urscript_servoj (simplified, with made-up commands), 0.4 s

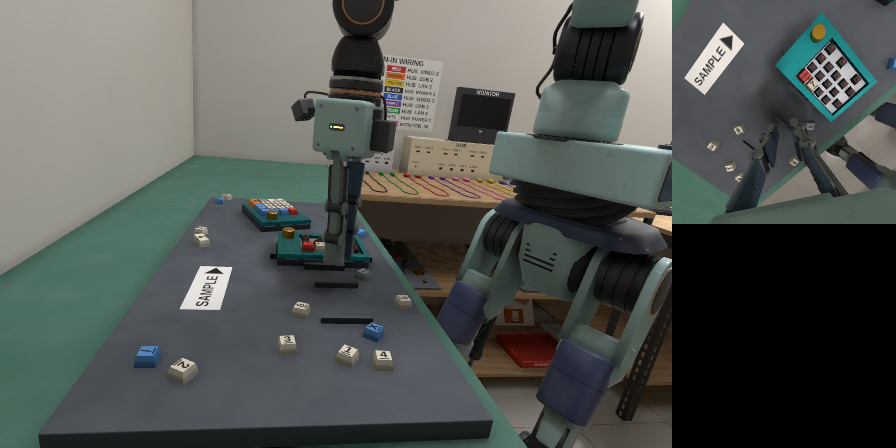R joints -24 43 -34 113 41 36 17, 479 -25 80, 0 1 -100, -81 -58 -1, 22. Torso joints 409. Camera 748 374 253, -52 -80 -29, -85 52 10
servoj([-0.4130, 0.7522, -0.5867, 1.9683, 0.7073, 0.6350, 0.3052])
rq_move(214)
set_torso([0.409])

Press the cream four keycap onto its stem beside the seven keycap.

servoj([-0.7335, 0.8854, -0.7460, 1.8344, 0.8569, 0.7741, 1.2207])
